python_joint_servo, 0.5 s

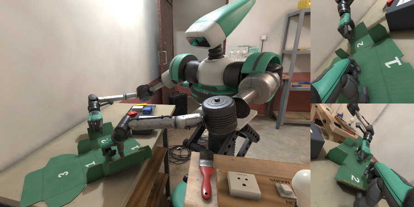R joints 45 50 -18 65 108 -87 -83, 545 -351 38, 9 32 -94, 25 91 33, 30, tips 16 15 107, 16 78 107, 6 43 75, -10 40 66, -21 39 60. L joints 88 4 -93 61 96 -45 -27, 553 -153 -1, 0 0 -100, -23 97 0, 29, tips 16 -16 107, 16 -77 108, 6 -44 74, -10 -40 66, -21 -39 60. Torso joints 191. Base. Camera 781 479 456, -56 -77 -31, -80 60 -6
right.servo_j([0.788, 0.879, -0.319, 1.127, 1.877, -1.515, -1.441])
right.gripper.move(0.030)
right.move_thumb(0.016, 0.015, 0.107)
right.move_index(0.016, 0.078, 0.107)
right.move_middle(0.006, 0.043, 0.075)
right.move_ring(-0.010, 0.040, 0.066)
right.move_little(-0.021, 0.039, 0.060)
left.servo_j([1.530, 0.065, -1.626, 1.057, 1.678, -0.792, -0.463])
left.gripper.move(0.029)
left.move_thumb(0.016, -0.016, 0.107)
left.move_index(0.016, -0.077, 0.108)
left.move_middle(0.006, -0.044, 0.074)
left.move_ring(-0.010, -0.040, 0.066)
left.move_little(-0.021, -0.039, 0.060)
torso.move(0.191)
base.move(0.000, 0.000, 0.000)

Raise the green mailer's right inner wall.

right.servo_j([0.929, 0.890, -0.462, 1.370, 1.651, -1.515, -1.110])
right.move_thumb(0.016, 0.016, 0.107)
left.servo_j([1.508, 0.057, -1.627, 1.031, 1.685, -0.785, -0.491])
left.gripper.move(0.033)
left.move_thumb(0.017, -0.014, 0.108)
left.move_index(0.015, -0.080, 0.109)
left.move_ring(-0.010, -0.041, 0.066)
